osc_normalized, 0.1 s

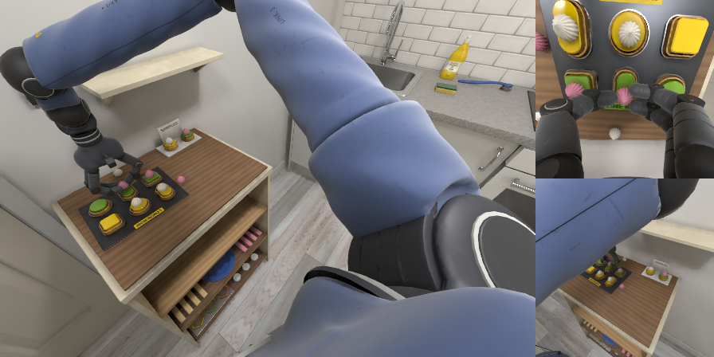R 773 2 58, 2 -1 -100, -14 99 -1, 16, tips 0 -22 159, 15 15 160, -15 18 161. Base. Camera 120 -55 564, 54 -45 -71, -64 -77 0

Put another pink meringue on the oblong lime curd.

[0.000, 0.004, -0.016, 0.000, 0.000, 0.000, 0.98, 0.000, 0.000, 0.000, 0.000, 0.000, 0.000, 0.000, 0.000, 0.000, 0.000, 0.000, 0.000]
